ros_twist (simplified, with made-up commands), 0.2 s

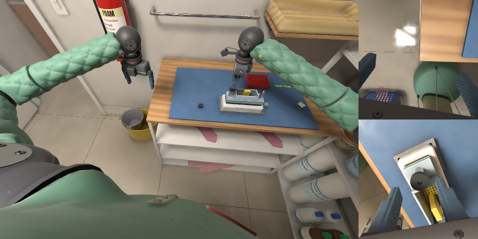R 754 -67 189, 0 0 -100, 100 -1 0, 46. L 608 360 198, 0 0 -100, 0 -100 0, 110. Base. Camera 132 23 695, 54 17 -82, 29 -96 0

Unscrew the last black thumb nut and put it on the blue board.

right_twist: {linear: {x: 0.004, y: -0.010, z: -0.031}, angular: {x: 0.01, y: 0.01, z: -0.17}}
right_gripper: {position: 0.046}
left_twist: {linear: {x: 0.000, y: 0.000, z: 0.000}, angular: {x: 0.00, y: 0.00, z: 0.00}}
left_gripper: {position: 0.110}
cmd_vel: {linear: {x: 0.000, y: 0.000}, angular: {z: 0.00}}
